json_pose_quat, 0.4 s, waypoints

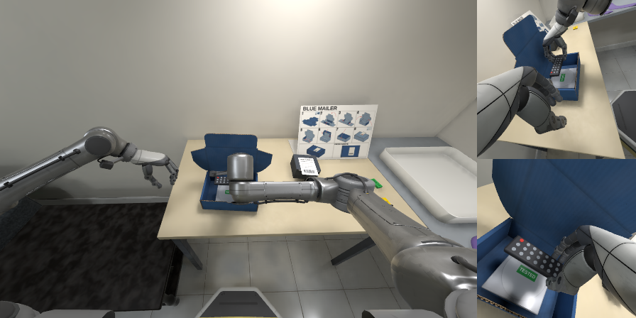R 555 7 116, 0 0 -100, 100 -5 0, 37, tips 14 24 134, 24 76 135, 6 77 135, -12 77 131. L 495 275 179, -23 -12 -96, -46 89 0, 29, tips 15 -28 134, 25 -73 135, 7 -73 135, -11 -74 132. Base. Head 0 45. Camera 137 2 665, 70 0 -71, 0 -100 0
{"right": {"position": [0.555, 0.007, 0.116], "rotation": [0.002, -0.725, -0.689, 0.000], "gripper": 0.037, "thumb": [0.014, 0.024, 0.134], "index": [0.024, 0.076, 0.135], "middle": [0.006, 0.077, 0.135], "ring": [-0.012, 0.077, 0.131]}, "left": {"position": [0.495, 0.275, 0.179], "rotation": [0.129, 0.232, -0.964, 0.031], "gripper": 0.029, "thumb": [0.015, -0.028, 0.134], "index": [0.025, -0.073, 0.135], "middle": [0.007, -0.073, 0.135], "ring": [-0.011, -0.074, 0.132]}, "base": [0.000, 0.000, 0.000], "head": [0.000, 0.785]}

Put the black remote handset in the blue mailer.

{"right": {"position": [0.557, 0.008, 0.074], "gripper": 0.022, "thumb": [0.012, 0.047, 0.128], "index": [0.023, 0.064, 0.132], "middle": [0.006, 0.070, 0.133], "ring": [-0.011, 0.074, 0.130]}, "left": {"position": [0.495, 0.275, 0.178], "rotation": [0.129, 0.232, -0.963, 0.032], "index": [0.025, -0.072, 0.135]}}
